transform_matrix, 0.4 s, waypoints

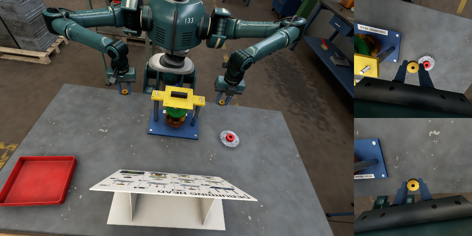R 375 -191 146, -1 0 -100, 18 -98 -1, 29. L 403 251 189, 0 0 -100, 2 100 0, 29. Base. Camera 949 25 713, -63 5 -78, -7 99 12
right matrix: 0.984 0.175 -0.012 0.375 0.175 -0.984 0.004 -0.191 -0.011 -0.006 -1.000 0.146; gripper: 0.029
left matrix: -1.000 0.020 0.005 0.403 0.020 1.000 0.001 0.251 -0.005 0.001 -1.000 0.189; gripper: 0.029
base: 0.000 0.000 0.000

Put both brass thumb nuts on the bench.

right matrix: 1.000 0.030 -0.007 0.367 0.030 -1.000 -0.002 -0.222 -0.007 0.002 -1.000 0.056; gripper: 0.016
left matrix: -0.674 0.738 0.008 0.422 0.738 0.674 0.003 0.262 -0.003 0.008 -1.000 0.129; gripper: 0.017
